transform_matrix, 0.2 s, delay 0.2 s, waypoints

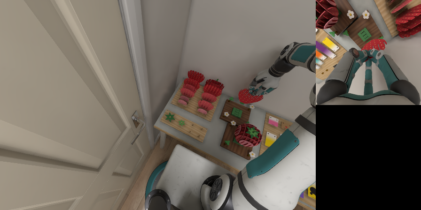R 629 -38 232, -1 1 -100, 100 -2 -1, 9, tips 0 -11 146, 9 -3 148, 7 11 147, -7 12 147, -10 -3 147. Base. Camera 1 218 831, 44 24 -87, 48 -88 0
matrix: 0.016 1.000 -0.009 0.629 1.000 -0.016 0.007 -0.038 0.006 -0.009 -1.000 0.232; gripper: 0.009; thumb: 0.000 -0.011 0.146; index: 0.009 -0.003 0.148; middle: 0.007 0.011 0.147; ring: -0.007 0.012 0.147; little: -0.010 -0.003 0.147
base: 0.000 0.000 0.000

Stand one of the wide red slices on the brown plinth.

matrix: 0.007 1.000 0.002 0.627 1.000 -0.007 -0.006 -0.053 -0.006 0.002 -1.000 0.180; gripper: 0.000; thumb: 0.000 -0.009 0.144; index: 0.004 0.001 0.144; middle: 0.004 0.006 0.144; ring: -0.005 0.007 0.144; little: -0.004 0.000 0.144
